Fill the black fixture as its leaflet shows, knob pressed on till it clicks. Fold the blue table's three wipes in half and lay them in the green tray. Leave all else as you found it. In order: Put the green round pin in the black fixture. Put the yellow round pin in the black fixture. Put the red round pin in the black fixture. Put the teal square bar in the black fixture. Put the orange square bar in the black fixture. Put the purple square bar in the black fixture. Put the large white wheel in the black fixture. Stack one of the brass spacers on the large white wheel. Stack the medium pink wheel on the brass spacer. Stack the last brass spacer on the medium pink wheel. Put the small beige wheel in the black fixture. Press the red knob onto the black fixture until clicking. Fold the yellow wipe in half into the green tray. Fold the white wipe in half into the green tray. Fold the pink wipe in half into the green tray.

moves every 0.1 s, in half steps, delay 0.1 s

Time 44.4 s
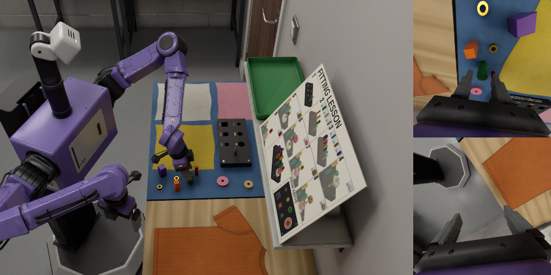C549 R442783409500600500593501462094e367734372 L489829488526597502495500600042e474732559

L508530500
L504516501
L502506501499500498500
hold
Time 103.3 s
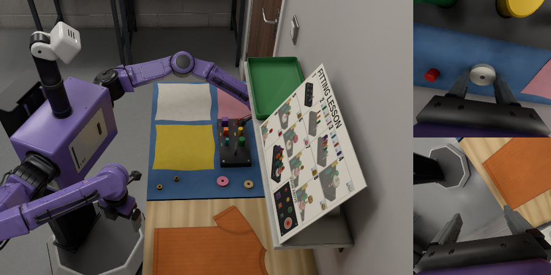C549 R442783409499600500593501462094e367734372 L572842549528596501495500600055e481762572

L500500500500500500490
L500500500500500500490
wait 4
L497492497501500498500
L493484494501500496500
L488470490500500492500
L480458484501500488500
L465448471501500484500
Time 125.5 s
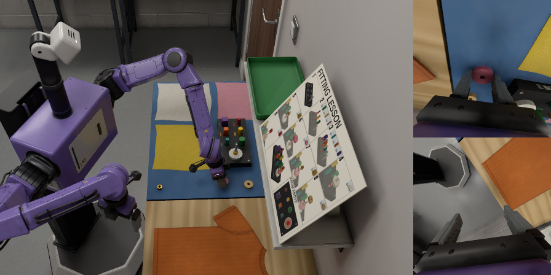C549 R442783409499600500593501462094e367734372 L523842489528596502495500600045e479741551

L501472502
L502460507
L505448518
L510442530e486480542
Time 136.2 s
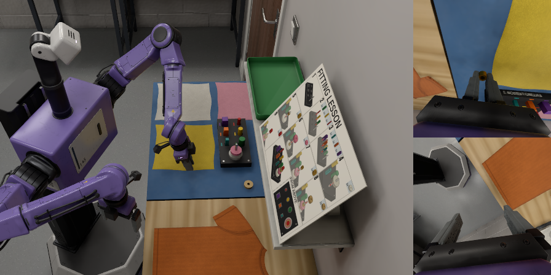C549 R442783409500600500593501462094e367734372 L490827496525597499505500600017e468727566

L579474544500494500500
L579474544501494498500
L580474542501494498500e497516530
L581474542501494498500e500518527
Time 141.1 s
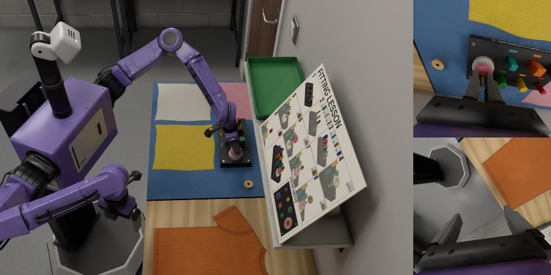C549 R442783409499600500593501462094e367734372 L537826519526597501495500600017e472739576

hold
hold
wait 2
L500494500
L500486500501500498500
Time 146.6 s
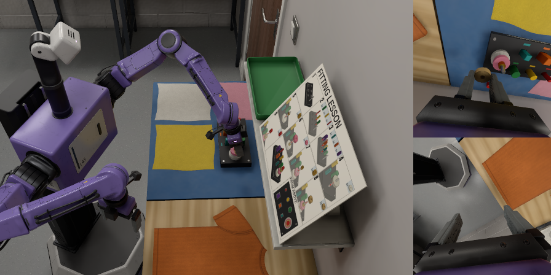C549 R442783409499600500593501462094e367734372 L539815509528596501495500600035e473735568

L492508556
L495508538
L497508524
L499504510
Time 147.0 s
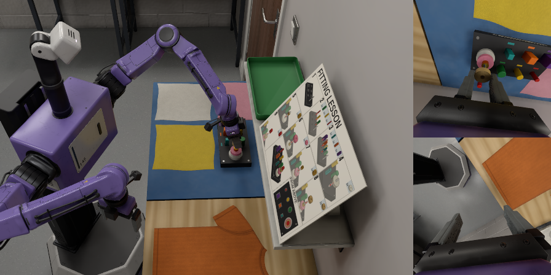C549 R442783409499600500593501462094e367734372 L537816518528596501495500600035e470735577

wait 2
L500500500
L500502500
L501506502
L501510502
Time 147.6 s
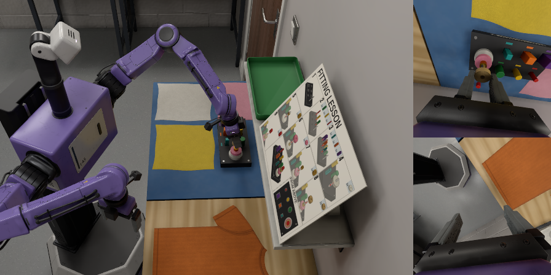C549 R442783409499600500593501462094e367734372 L537817519528596501495500600035e470736578

L502512501
L500512500
L500512500
L500512500
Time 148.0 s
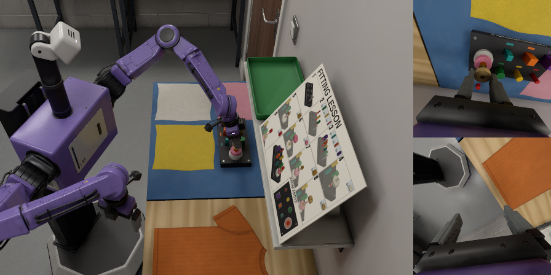C549 R442783409500600500593501462094e367734372 L537818519528596501495500600035e470736577

L500512500
L500512500
L500512500
L500512500e504508501
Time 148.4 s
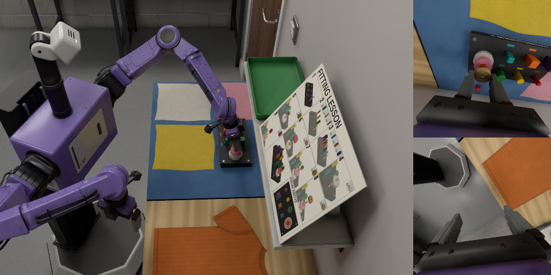C549 R442783409499600500593501462094e367734372 L537821519528596501495500600035e471737577

L500510500e504508501
L500512500e504508501
L500512500e504506499
hold
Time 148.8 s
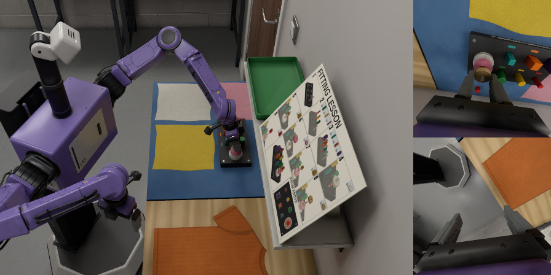C549 R442783409499600500593501462094e367734372 L537823519528596502495500600035e471738577

hold
hold
hold
L500502500500500500511
hold
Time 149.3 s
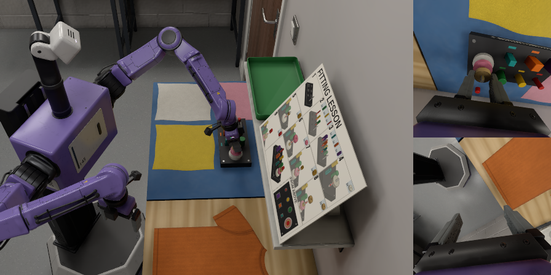C549 R442783409500600500593501462094e367734372 L537824519528596502495500600035e472738577

hold
hold
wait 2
L506500502
L514500502501500496500
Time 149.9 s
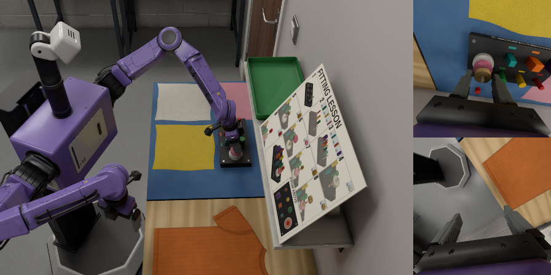C549 R442783409499600500593501462094e367734372 L537824519528596502495500600046e472738577

L527498501500500492500
L537496502499500487500
L546500505500504485500
L552504507500512485500
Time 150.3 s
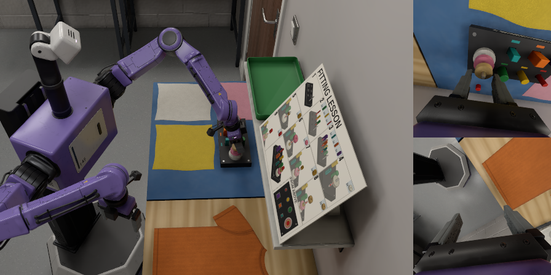C549 R442783409500600500593501462094e367734372 L542824520532595502495500600046e472738576

L552512507499520487500
L548516508499526489500
L543520508498530491500e510538517
L543520508500532492500
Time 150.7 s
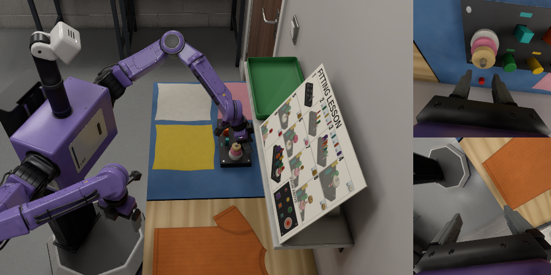C549 R442783409500600500593501462094e367734372 L550825520539592499504500600046e474742576

L549524510499526496500
L557528512500520500500
L563532514501514504500
L565532513502512509500
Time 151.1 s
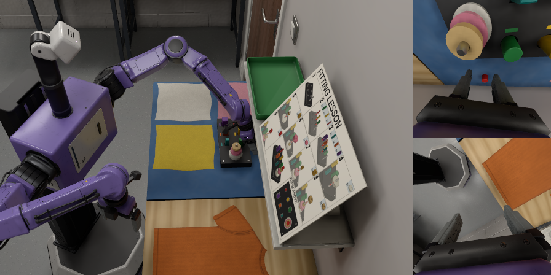C549 R442783409500600500593500462094e367734372 L560830522541591490523500597046e477749576

L564534508504508509500
L560536501503506511500
L550534494504502509500
L540530491504500509500
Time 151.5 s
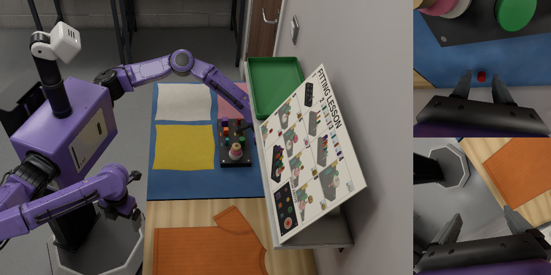C549 R442783409500600500593500462094e367734372 L572836524534593490529500596046e482758566

L528520491502500507500
L516512494
L509506496
hold
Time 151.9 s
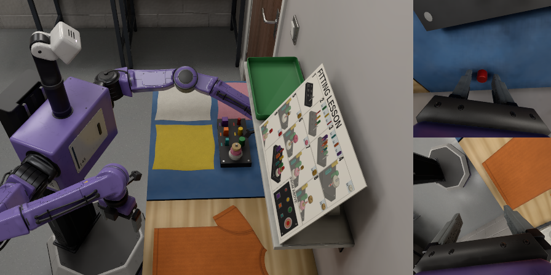C549 R442783409500600500593501462094e367734372 L578840523529595491529500596046e485767555

hold
hold
L498500499500500500460
L500498500500500500460
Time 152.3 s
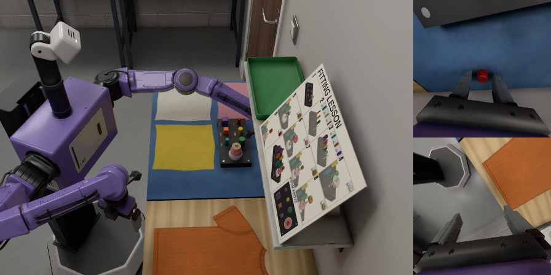C549 R442783409499600500593501462094e367734372 L578841522529595491529500596046e485768554

L500498500500500500460
L500498500500500500490
L498500499500500500490
L500500500500500500490
hold
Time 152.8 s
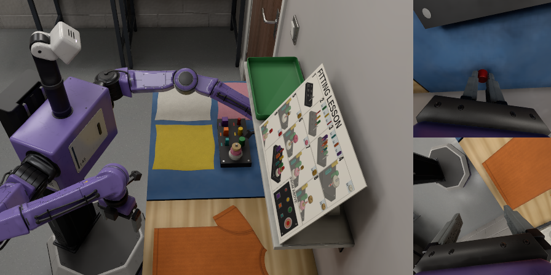C549 R442783409499600500593501462094e367734372 L578841522529595491529500596021e485768554

hold
hold
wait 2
L498494501
L493488504501500498500
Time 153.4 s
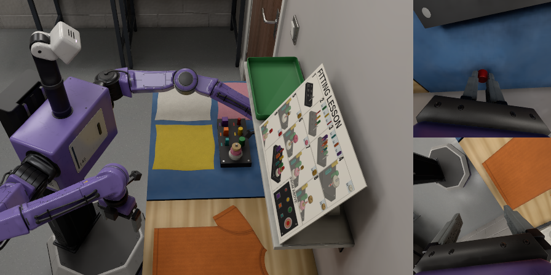C549 R442783409499600500593501462094e367734372 L578841522529595491529500596021e485768554

L486478506499500496500
L477470508500500492500
L462462508501500488500e480442569
L449460504501500482500e471436579
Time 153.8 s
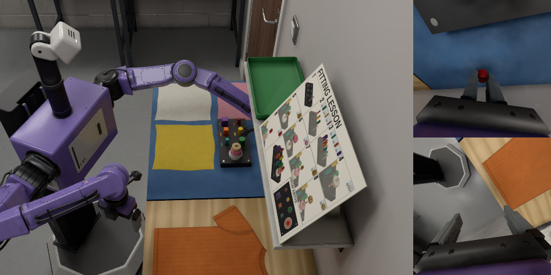C549 R442783409499600500593501462094e367734372 L576838523532594491529499596021e484763560

L437458501502500480500e463434579
L432460497502500480500
L433458495501500484500
L436456492499500487500
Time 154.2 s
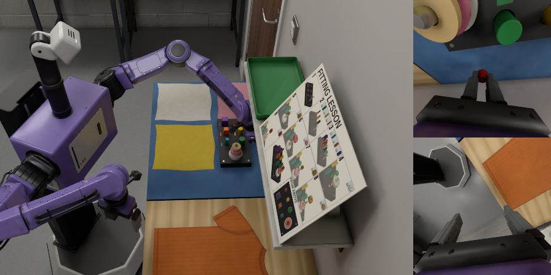C549 R442783409499600500593501462094e367734372 L564829524545589492529494596021e478750574

L440452491
L443450490501500498500
L443452490501500502500e471476527
L439456487502500509500e475480522
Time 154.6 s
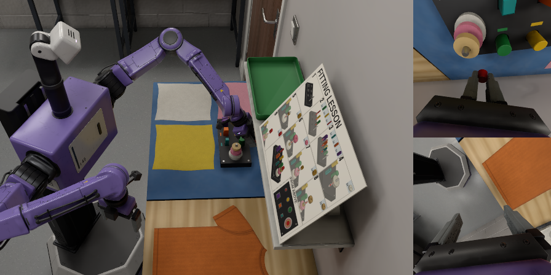C549 R442783409499600500593501462094e367734372 L553820522550586491528493596021e471743582

L437466486501500519500e483486516
L439478487499500527500
L449492489499500527500
L459504492499500525500
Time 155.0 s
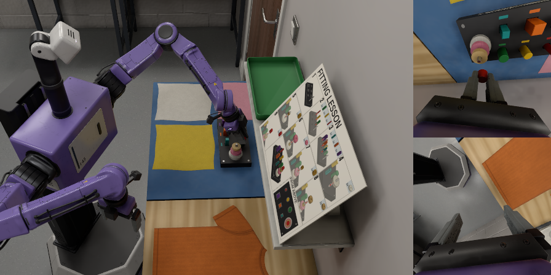C549 R442783409500600500593501462094e367734372 L542814520540591491529497596021e468739585

L473508494501500519500
L482506497501500513500
hold
hold
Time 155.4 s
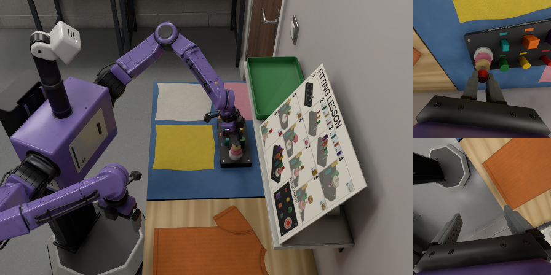C549 R442783409499600500593501462094e367734372 L537815519530595491529500596021e468739585

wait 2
L500502500
L500506500
L500508500
L500508500
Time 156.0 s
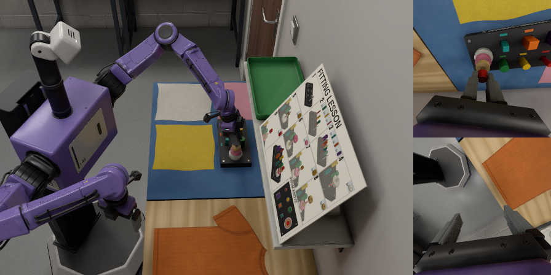C549 R442783409499600500593501462094e367734372 L537816519530595491529500596021e468739585

L501506498
L500506500
L500506500
hold
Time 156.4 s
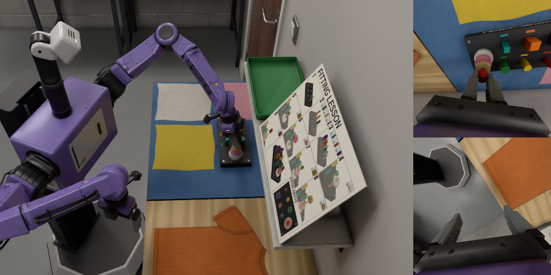C549 R442783409499600500593501462094e367734372 L537817519530595491529500596021e468739584

L500506500
L500506500
L500506500
L500506500
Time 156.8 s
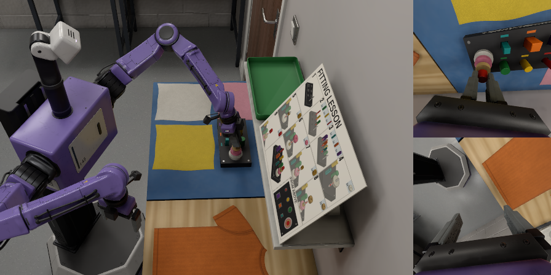C549 R442783409499600500593501462094e367734372 L537818519530595491529500596021e469739584

L500506500
L500506500
L500504500
hold
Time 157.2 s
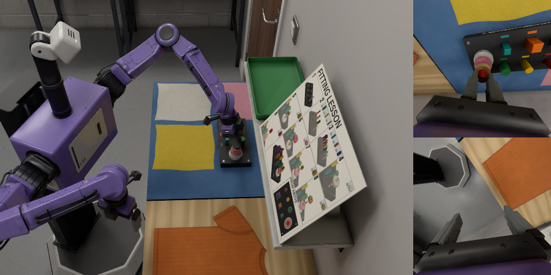C549 R442783409499600500593501462094e367734372 L537819519530595491529500596021e469740584

hold
L500502500
hold
L500504500
hold
L500506500
L500508500
L500510500
hold
L500512500
L500514500
L500516500
hold
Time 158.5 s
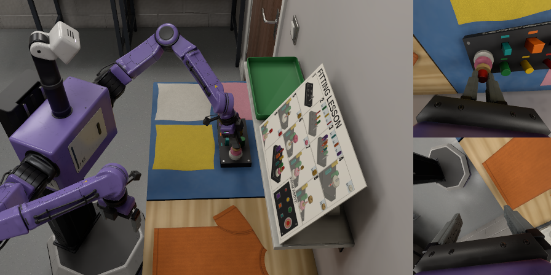C549 R442783409500600500593500462094e367734372 L537819519530595491529500596021e469740584

hold
L500516500
L500518500
L500520500
L500522500
L500524500
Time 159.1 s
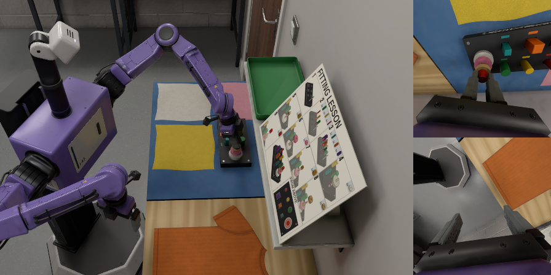C549 R442783409500600500593500462094e367734372 L537820519531595491529500596021e469740584

L500526500
L500528500
L500530500
L500530500
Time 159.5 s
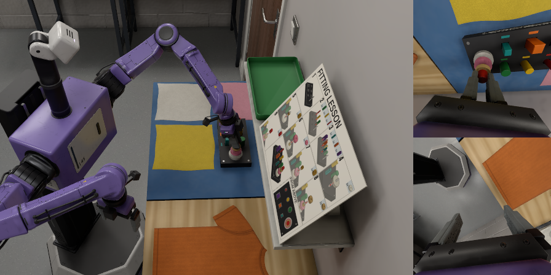C549 R442783409500600500593500462094e367734372 L537820519531595491529499596021e469740584

L500530500
hold
hold
hold
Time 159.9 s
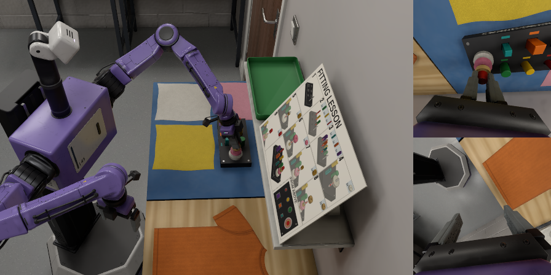C549 R442783409500600500593500462094e367734372 L537821519531595491529500596022e469740584

hold
L500520500
L500514500
L500510500
L500506500
L500502500
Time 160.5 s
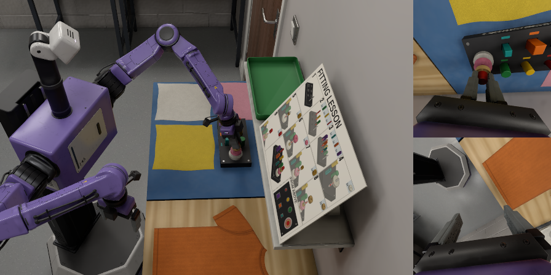C549 R442783409500600500593500462094e367734372 L537821519531595491529500596021e469740584

L500498500
L500496500
hold
L500494500
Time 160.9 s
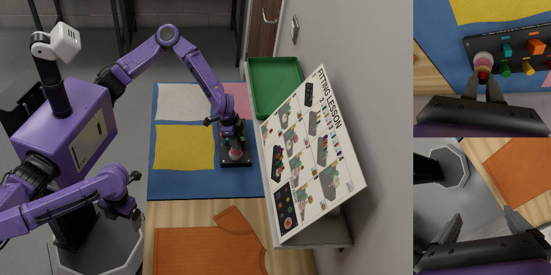C549 R442783409499600500593501462094e367734372 L537821519529595491529500596021e469740584

Le501506504
hold
hold
hold
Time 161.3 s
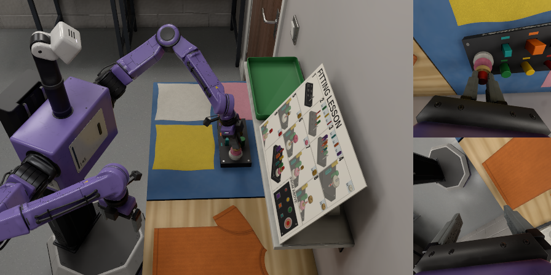C549 R442783409499600500593501462094e367734372 L537821519529595491529500596021e469740584

L498498499
hold
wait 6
L498498499500500500519
hold
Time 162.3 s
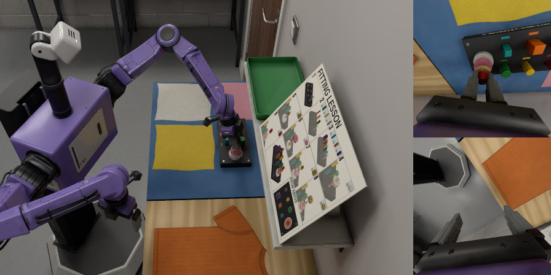C549 R442783409499600500593501462094e367734372 L537821519530595491529500596021e469740584

hold
L500502500
hold
hold
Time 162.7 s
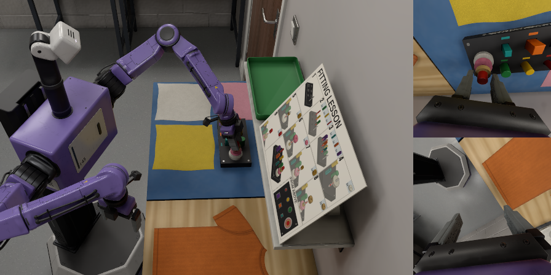C549 R442783409500600500593501462094e367734372 L537820519530595491529500596040e469740584

hold
L499498502500500500520
L498492501
L493482502
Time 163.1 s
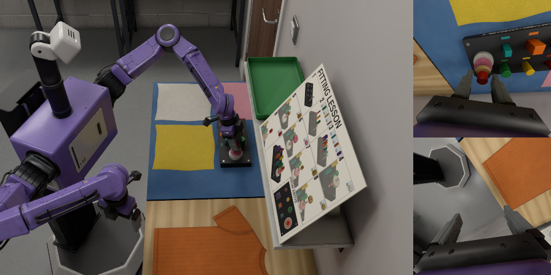C549 R442783409499600500593501462094e367734372 L537821519530595491529500596057e469740584

L482474503499502502500
L469468506499504502500
L452464509500508506500
L437464509502514509500
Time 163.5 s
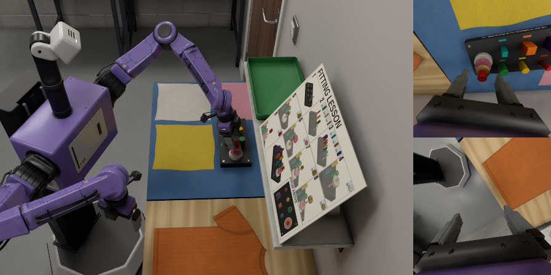C549 R442783409499600500593501462094e367734372 L533816520529595491531500595060e467739586

L435472500504520507500e477500529
L443484488507526506500e487502517
L452492478507528504500
L458496473505530504500
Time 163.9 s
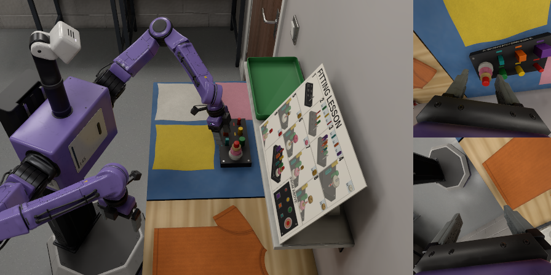C549 R442783409499600500593501462094e367734372 L522811519524597490543499590060e462739592

L458498471505532504500
L458498471505532504500
L459498469505532504500
L461498470505530504500
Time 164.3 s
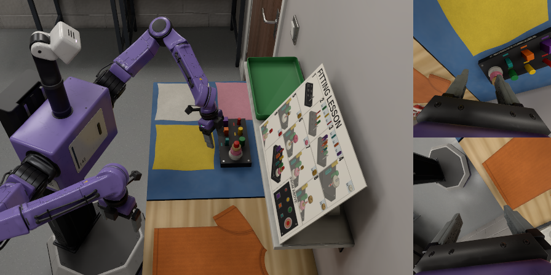C549 R442783409499600500593501462094e367734372 L514810514520597489560497580060e462738591

L461498470505532504500
L460496472505532504500
L458498471505532504500e507498490
L458498471506530502500e507498490
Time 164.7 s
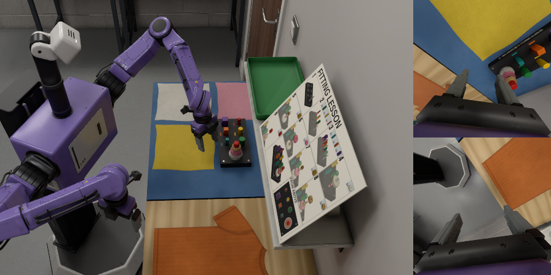C549 R442783409499600500593501462094e367734372 L507810509515598489575496566060e463736589

L460498472506530502500
L460496472505532504500
L460498472505532504500
L460498472503532503500
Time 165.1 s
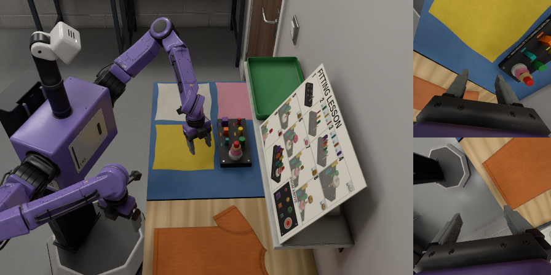C549 R442783409499600500593501462094e367734372 L499810504512599490587495549060e464735586

L460498472504530501500
L461496470505532504500
L459498469505532504500
L461498470505532504500
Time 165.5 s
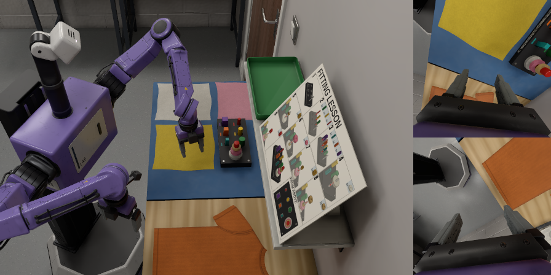C549 R442783409499600500593501462094e367734372 L492809499508599491595495531060e466733583

L460498472505530504500e511496476
L460496472506530502500e511496476
L458498471506530502500
L458498471506532502500
